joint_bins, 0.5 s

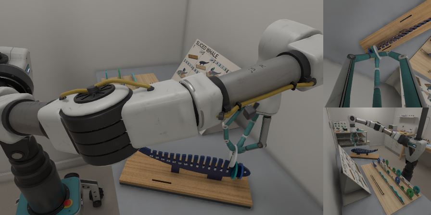R joints 128 47 -112 51 -74 104 90, 662 -419 1025, -4 3 -100, -3 100 3, 1, tips 0 -5 199, 9 5 199, -4 2 199. Torso joints 224. Base. Camera 322 -708 1429, 29 76 -59, 95 -32 5

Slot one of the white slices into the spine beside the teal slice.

119 134 129 138 126 117 132 7 128 128 128 128 128 128 128 128 128 128 128 128 128
